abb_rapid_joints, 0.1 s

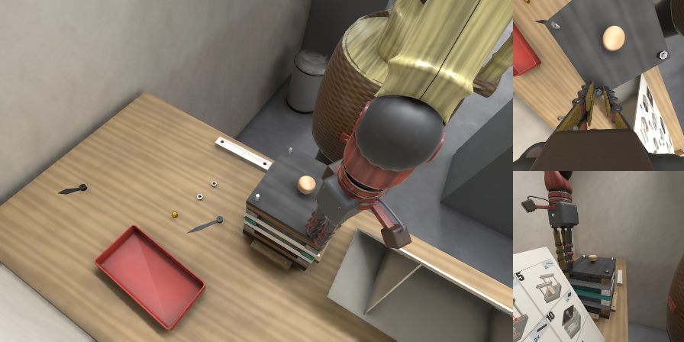R joints -8 12 36 95 0 36 121, 549 74 193, 0 0 -100, -92 40 0, 19. Torso joints 363. Base. Camera 813 66 695, -48 -27 -83, -60 80 8
MoveAbsJ [-8.0,11.8,36.4,95.3,-0.1,36.5,121.4], vmax, fine, tool0;
g_MoveTo 19.3;
Set_torso [362.7];
Set_base [0.0,0.0,0.0];

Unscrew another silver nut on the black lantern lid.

MoveAbsJ [-8.0,11.8,36.4,95.2,-0.2,36.7,130.2], vmax, fine, tool0;
g_MoveTo 8.3;
